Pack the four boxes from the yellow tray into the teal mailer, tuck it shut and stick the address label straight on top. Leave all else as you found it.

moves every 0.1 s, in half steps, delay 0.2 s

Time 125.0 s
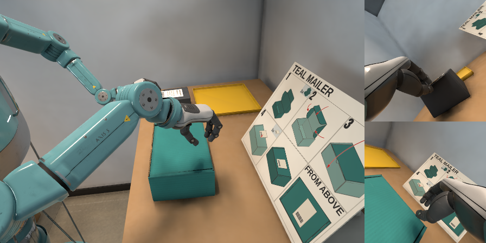C531 R505589378514596524591479534021t515528624i521564625m505565625e430560303 L465608490581556520446583487002t515463625i521446626m504445626e367550498

L500466500t501488496m500507497e494476515
L499452498t501489496e490468519
L497436500e480460522
L502420499e477456522
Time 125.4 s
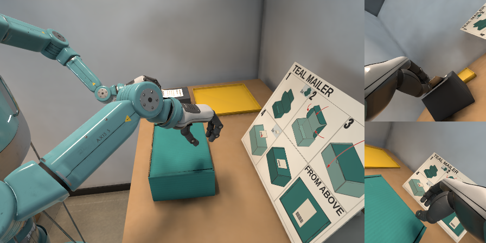C531 R505589378514596524592479534023t515528624i521566625m505566625e430560303 L465604490581556520446583487000t515458623i521448624m504447625e366548500

L504414489e478458521
L505418472502502499500e486466514
L511442441502502496500
L518470412503502495500
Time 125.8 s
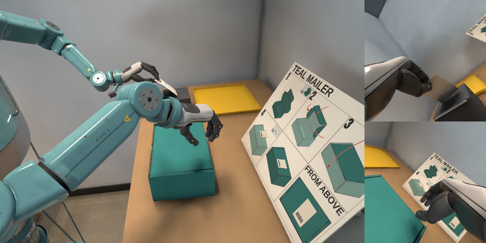C531 R505589378514596524591479534023t515528624i521566625m505566625e430560303 L465588489580556520446583486000t515458623i521447624m504447625e362539504

L520492397503504495500
L522498395503504495500e554538471
L520502394503504495500e558540464
L519502392503504495500e558544457
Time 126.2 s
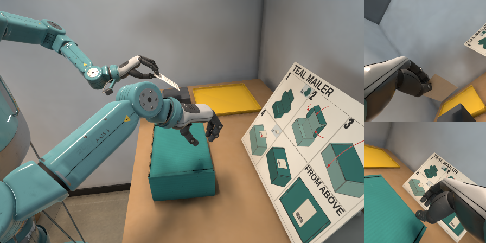C531 R505589378514596524592479534023t515528624i521566625m505566625e430560303 L468580473582553519448585489000t515458623i521447624m504447625e366541502

L519502392502504496500e555544451
L520502394502504496500e556544445
L520502394503504495500e555542438
L520502394503504495500e553540432
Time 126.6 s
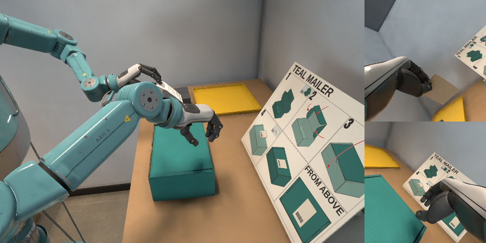C531 R505589378514596524592479534023t515528624i521566625m505566625e430560303 L473580449585550518451587492000t515458623i521447624m504447625e379550493

L520500394503504495500e552534428
L519502392502504496500e549532422
L520500394502504496500e545528417
L519502395503504495500e540526414
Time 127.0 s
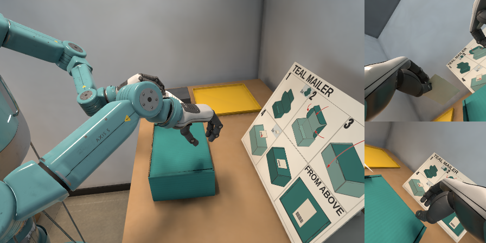C531 R505589378514596524592479534023t515528624i521566625m505566625e430560303 L477580427587546517454589495000t515458623i521447624m504447625e390559479

L519506398503504495500e536522412
L516514408502502496500e529518416
L509534440500502497500
L501552473
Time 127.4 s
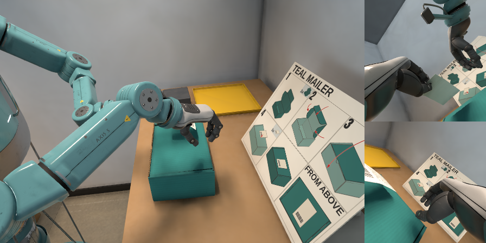C531 R505589378514596524592479534023t515528624i521566625m505566625e430560303 L481580406589543516457590498000t515458623i521447624m504447625e399564461

L492556494
L486548499
L485542497
L486536499
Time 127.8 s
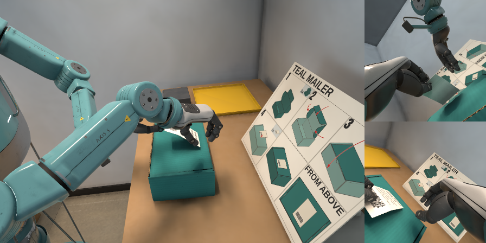C531 R505589378514596524592479534023t515528624i521566625m505566625e430560303 L482590396590541515459591499000t515458623i521447624m504447625e399569451

L487530500
L493524501
L497516500
hold
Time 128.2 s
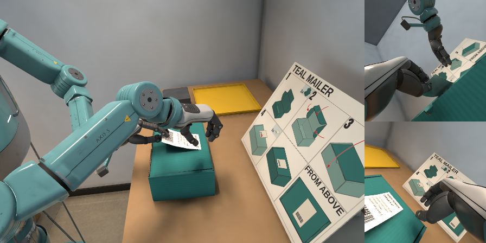C531 R505589378514596524592479534023t515528624i521566625m505566625e430560303 L479598395590541515459591499000t515458623i521447624m504447625e396572448

hold
hold
hold
hold
L498500501
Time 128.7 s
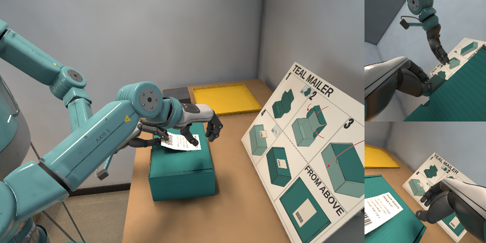C531 R505589378514596524592479534023t515528624i521566625m505566625e430560303 L478600395590541515459591499000t515458623i521447624m504447625e396572447

hold
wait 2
R499506511
R496512527 L501500502
R493520550
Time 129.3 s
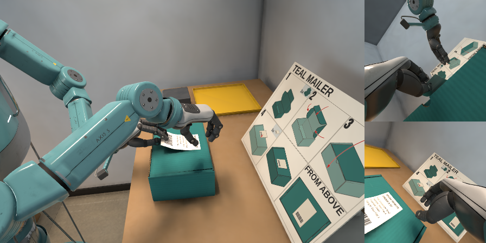C531 R505589378514596524592479534023t515528624i521566625m505566625e430560303 L478600395590541515459591499000t515458623i521447624m504447625e395572448

R491526570
R491534576
R491538567
R494540542
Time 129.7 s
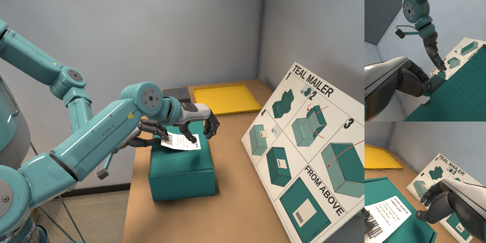C531 R504593388513596524592479534023t515528624i521566625m505566625e430562311 L478600395590541515459591499000t515458623i521447624m504447625e395572448

R497538518
R498532504
R500528500
R500530497
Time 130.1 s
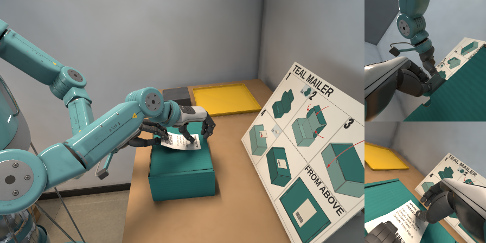C531 R503601397513596524592479534023t515528624i521566625m505566625e428564320 L478600396590541515459591499000t515458623i521447624m504447625e396572448

R500528497
hold
Rt500497502
Lt501492497i500506498m500505497
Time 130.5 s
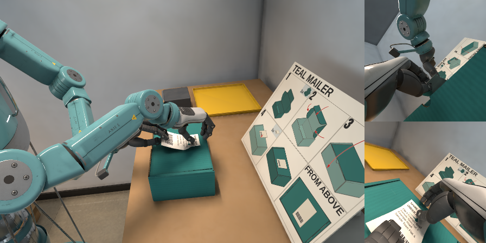C531 R503602398514596524591478534021t515530623i521566625m505566625e428564321 L478600395590541515459591499000t515458623i521447624m504447625e396572448

Rt501496502 L500498500t500497499i500502499m500502499
R503528497t501495502 L502496499t500501500i500499500m500499500
L502496499t500501500m500498500e507494505
Rt501494502 L500496500t500502500i500498500m500497500e507494505
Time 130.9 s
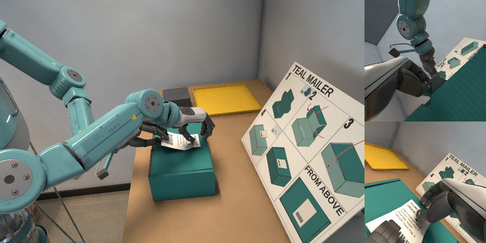C531 R503602398514596524591478534020t515530624i521566625m505566625e428564321 L478599395590541515459591499000t515459623i521447625m504447625e396572448

L500496500i500497500m500497500
L500496500t500503499i500496500m500496500
L500496500
Rt501494502 L500496500t500502499
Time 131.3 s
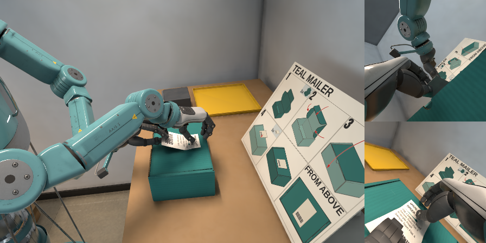C531 R503601398514596524591478534021t515529624i521566625m505566625e429564321 L478598395590541515459591499002t515462624i521445624m504445625e397571448

Rt501493501 L494498500
L489500499t499498499
L483500499
L479500497t499495498
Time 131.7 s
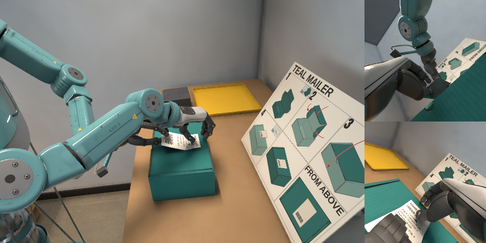C531 R503601398514596524591478534021t515529625i521566625m505566625e429564321 L478597396590541515459591499010t516468624i521442624m504442625e397571449

L476500497t498494498
L475500498t499494498
L476500497t499494498
Rt496494502 L472500495
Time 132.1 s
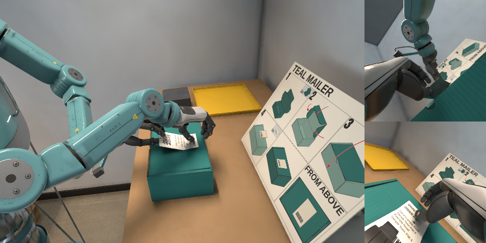C531 R503601398514596524591478534023t517528624i521566625m505566625e429564321 L476597396590541515459591499010t515467624i521442624m504442625e395572450

L469498495t499493498
Rt494494502 L471498496
Rt494493501 L475500498
Rt494492501 L482502500t499500500
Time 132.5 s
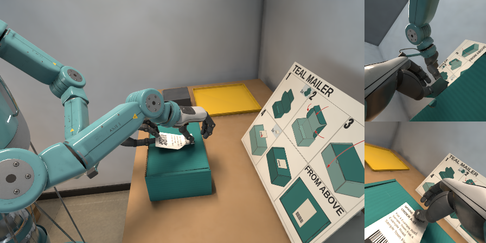C531 R503601398513596525591478534022t518529625i521566625m505566625e429564321 L471597395590541515459591499007t515464623i521442624m504442625e394573451

Rt494491501 L492502499t500502501
Rt494491501
Rt494490501 Lt500502501
Rt493490501 Lt501502500
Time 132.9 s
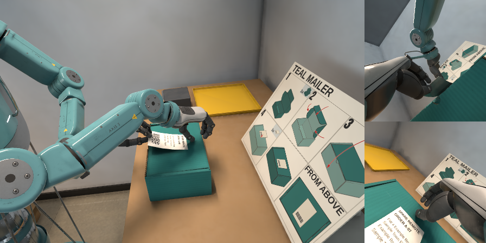C531 R503602398514596525591478534021t517530624i521566625m505566625e428564321 L466597395590541515459591499004t514461622i521442624m504442625e392574452

Lt501502500
Rt493490501 L503502500
Rt493489501 L503504500
L506506500
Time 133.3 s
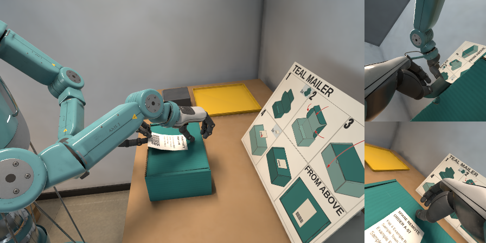C531 R503602399514596525591478534021t516529624i521566625m505566625e428564321 L466597395590541515459591499006t515464623i521442624m504442625e392574452

Rt493489501
Lt500500501
Rt492488501
hold
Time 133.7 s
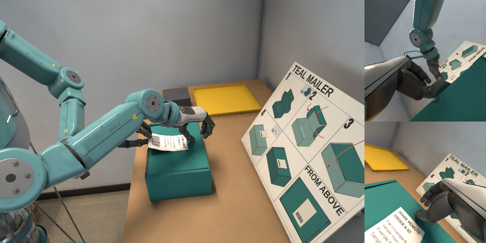C531 R503602399514596525591478534021t516529624i521566625m505566625e428564321 L466598395590541515459591499007t515464623i521442624m504442625e392574452

hold
hold
R501520489t492488501 L502500499t500496500i500502501m500504500
R501506489t492487501
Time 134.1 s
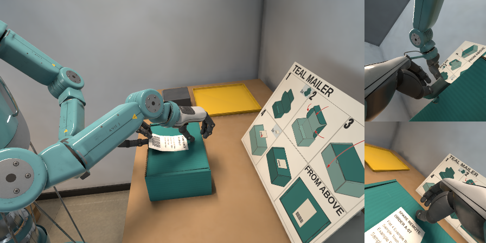C531 R503602399514596525591478534022t516529624i521566625m505566625e428564321 L466598395590541515459591499007t515465624i521442624m504442625e392574452

R501482486 Lt500496500i500503500m500504500
R502456480t494489501e512486477 Lt500496500i500505500m500504500
R502446462502498499500t501500501e512484456 Lt500496500m500504500
R501458436t506508500 Li500504500
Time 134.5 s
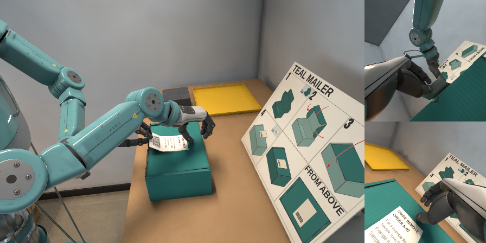C531 R503601398513596524592479534026t512524624i521566625m505566625e429564320 L467598395590541515459591499002t515462624i521444625m504445625e392574452

R501474426500498500500t506510499 Lt501497499i500501499m500500499
R501482433500496500500 Lt501492497i499504498m501501499
R501490452t502504499 Lt502489495i499506497m501502498
R501494470 L500500500
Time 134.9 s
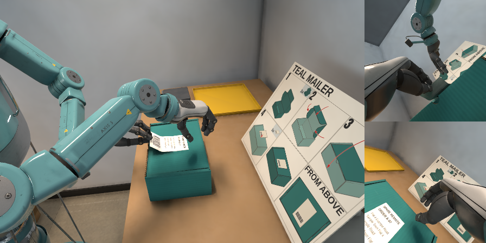C531 R503591386514596524591478535027t513523625i521566625m505566625e430562309 L467598395590541515459591499000t515460625i521447626m504448625e392574452

R500498487 L500492500t502489496i500507497m500504499
R499500496 L500480500
L500466500e513486515
L501454502t501495499i499502500m500501500
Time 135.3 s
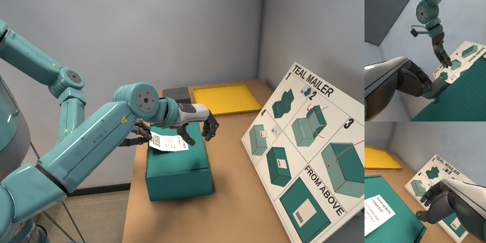C531 R503589379514596524591478536023t515527624i521566625m505566625e429561302 L467597395590541515459591499000t515458624i521448625m505448624e392574452

L504440502
L511434501t500495498
R500500500 L535448502502498499500t500494498i500502499
L558474504502496499500m500501499e528478490
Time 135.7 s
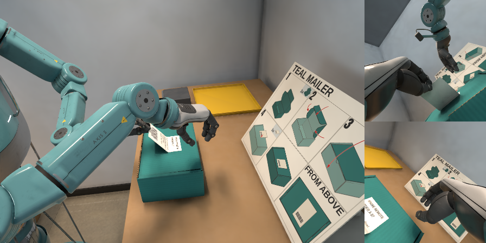C531 R503589378513596524591478536023t515527624i521566625m505566625e429561302 L467587395590541515458591499000t515458624i521449625m504449625e394571456

L559502505500496500500
L546524505m500502499
L524544503
L504552499m500501500
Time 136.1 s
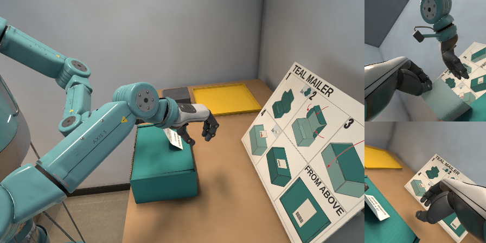C531 R503589378513596524591478536023t515527624i521566625m505566625e429561302 L477581395590541517459591498000t515457624i521449625m504449624e399567454

L490550498
L485542497
L483538499
L487534500
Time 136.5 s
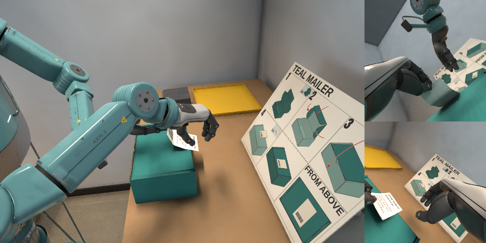C531 R503589378513596524591478536023t515527624i521566625m505566625e429561302 L479591396590541517459591498000t515457624i521449625m504449625e398570450

L490530501e495506491
L492524499e499502493
hold
hold
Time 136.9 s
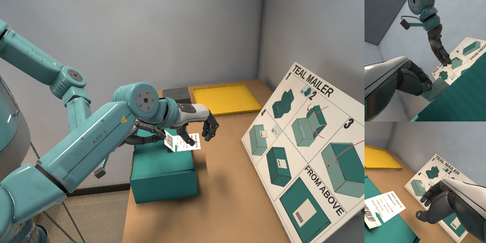C531 R503589379513596524591478536023t515527624i521566625m505566625e429561302 L476598396590541517459591498000t515457624i521449625m504449625e395572448

Lt501494498i500504498m500502499
Lt502493498i499505498
Lt502492497i499506498
L500502500t502491497i499506498m500502499
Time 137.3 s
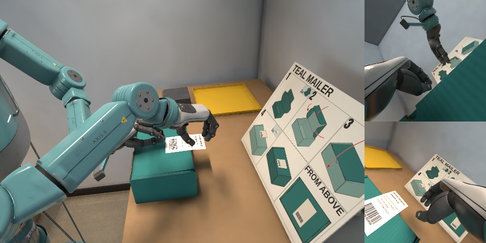C531 R503589379513596524591478536023t515527624i521566625m505566625e429561302 L476600395590541517459591498000t514457624i521448625m504449625e395573448

L501496502500500503500t502494497i500504498m500501499
L500484503498498507500t501504500i500496500m500493500
L496474508494496515500t501516501i500486501m500487501
L493470514491496523500t501519501i500485500m500482501
L491472521488496529500i500487500m500487501
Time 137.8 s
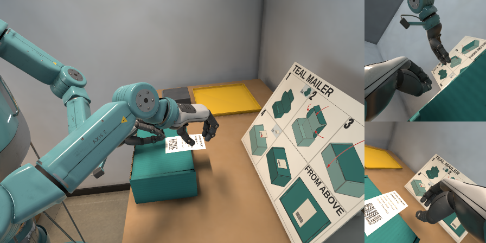C531 R503589378513596524591478536023t515527624i521566625m505566625e429561302 L476598396588544518455589497000t514458623i521446625m504446624e395572449

L492476525487494532500m500493500
L492480528487494534500
L492484531487494534500e501482536
L491488536487496532500e501480536
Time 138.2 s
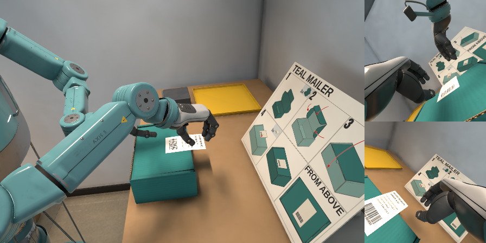C531 R503589379513596524591478536023t515527624i521566625m505566625e429561302 L474593400577561516440579489028t515475624i521432625m504431625e395570456

L492490540487494532500e500482537
L493494545487494534500
L494496549487494534500
L494498555486494533500
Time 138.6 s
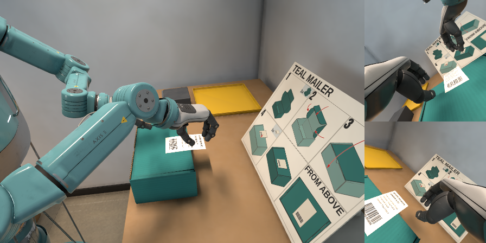C531 R503590379513596524591478536023t515527624i521566625m505566625e429561302 L471591408556582511421557478030t515475624i521431625m504431625e395566464

L493500560486494533500
L495504562489496533500e492470543
L494504565489496533500e492468543
L495504562487494534500e492470538
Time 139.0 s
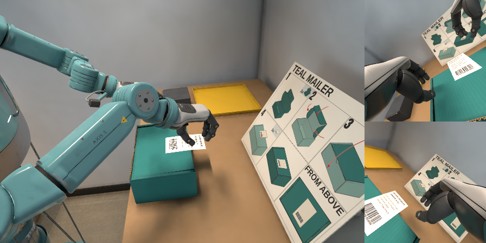C531 R503589378513596524591478536023t515527624i521566625m505566625e429561302 L469591420534594504411533470030t515476624i521431625m504431625e393562473

L492502556487494534500
L493500548486494533500
L495498538486494533500
L495496531487494534500
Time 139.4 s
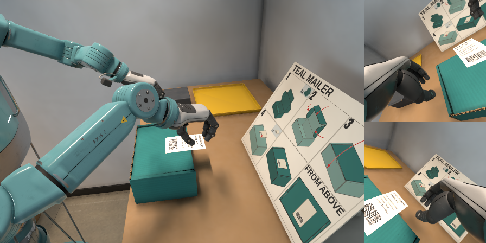C531 R503589379513596524591478536023t515527624i521566625m505566625e429561302 L467592431512599497407511466030t515476624i521431625m504431625e391556481

L495494525487494534500
L497494521487494534500
L497494518489494533500
L497496515487494532500
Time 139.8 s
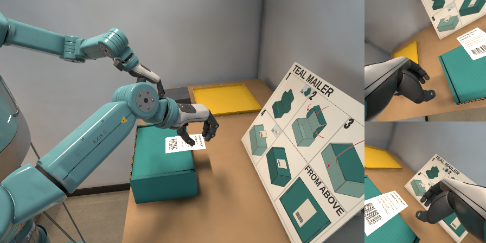C531 R503589378513596524591478536023t515527624i521566625m505566625e429561302 L464591438485598486410480461030t515476624i521431625m504431625e393552483

L497496515486494533500
L496498517487496534500
L498496520489496533500
L500498521487494532500
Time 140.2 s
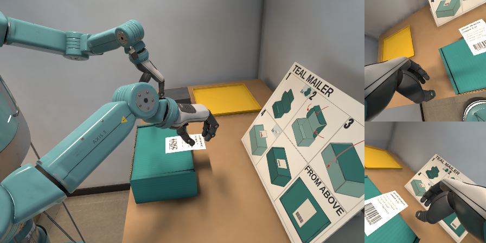C531 R503589378513596524591478536023t515527624i521566625m505566625e429561302 L463590442462589475420455461030t515476624i521431625m504431625e398549480

L501502523487494532500
L500504521489496527500
L500502518494498521500
L500500513496498511500
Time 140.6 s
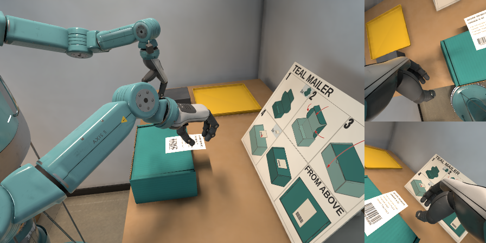C531 R503589379513596524591478536023t515527624i521566625m505566625e429561302 L462590446443575466435434464030t515476624i521431625m504431625e403545476

hold
hold
hold
hold
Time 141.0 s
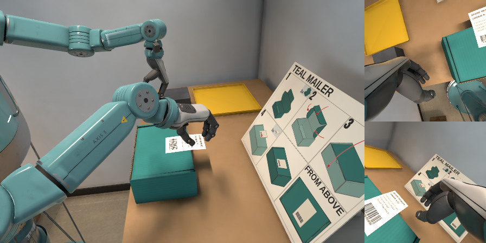C531 R503589379513596524591478536023t515527624i521566625m505566625e429561302 L462589448438569463440428465030t515476624i521431625m504431625e406544474

hold
L498500501
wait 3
B502501496
B508502485
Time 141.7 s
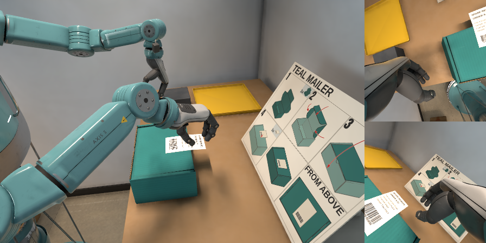C531 R503589378513596524591478536023t515527624i521566625m505566625e429561302 L462589448438570463440428465030t515476624i521431625m504431625e406544474

B515503470
B522505455
B529506444
B533506436
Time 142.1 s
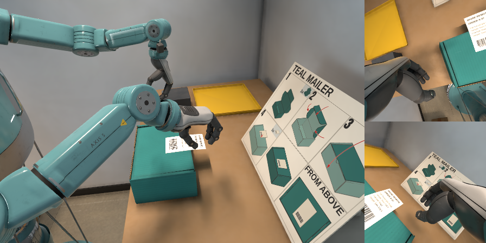C531 R506589373515596523592478532023t515527624i521566625m505566625e429561300 L468589444437570466438428468030t515476624i521431625m504431625e414544472

B534506432
B534506432
B532506436
B528505444
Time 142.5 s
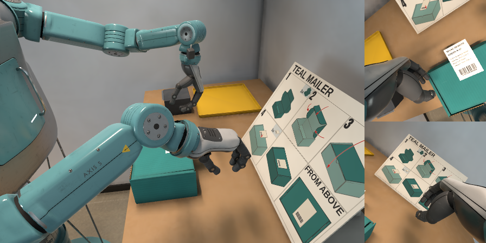C531 R517589347519596520597478514023t515527624i521566625m505566625e427561290 L493590424431569479433428480030t515476624i521431625m504431625e445544462

B523504455
B516503469
L497498500500500500500 B508502484
hold
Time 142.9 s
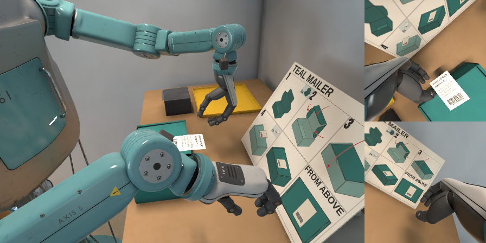C531 R522590321522596517598478497023t515527624i521566625m505566625e423561281 L512590402429569491431428492030t515476624i521431625m504431625e471544448

hold
hold
hold
hold
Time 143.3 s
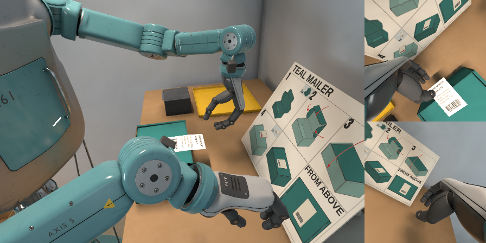C531 R522589318522596516597478494023t515527624i521566625m505566625e423561280 L514589398428569493431428494030t515476624i521431625m504431625e475544445

hold
R498500501 L500502500
R492502509500494500500 L497510500
R483502517500486500500 L494520500500502500500
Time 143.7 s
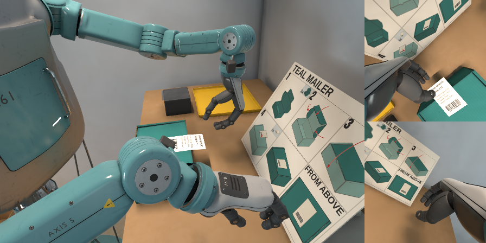C531 R522589318522596516597478494023t515527624i521566625m505566625e423561280 L514589398428569493431428494030t515476624i521431625m504431625e475544445

R470502530500478500500 L492532499
R461504543500470500500 L487542500500502500500
R456506550500464500500 L483542499500504500500
R454506551500462500500 L480536498
